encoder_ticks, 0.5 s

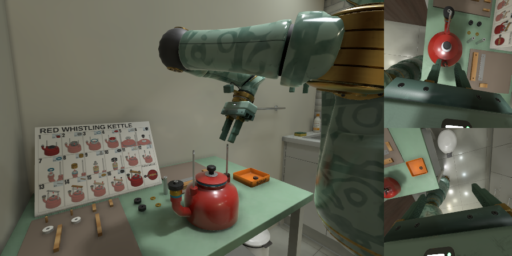R joints 163 52 -138 111 -87 108 -172, 381 -297 410, 3 1 -100, -1 -100 -1, 110. L joints 107 29 -101 121 -136 135 125, 362 172 238, 4 44 -90, 99 -10 0, 33. Torso joints 393. Base. Camera -42 570 345, 83 -54 -13, -54 -84 0
3904,2634,482,3308,1059,3272,92,110,3264,2375,903,3430,505,3588,3466,33,393,0,0,2048

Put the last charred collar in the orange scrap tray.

3904,2634,481,3308,1059,3272,92,110,3128,2361,841,3410,404,3501,3545,33,393,0,0,2048
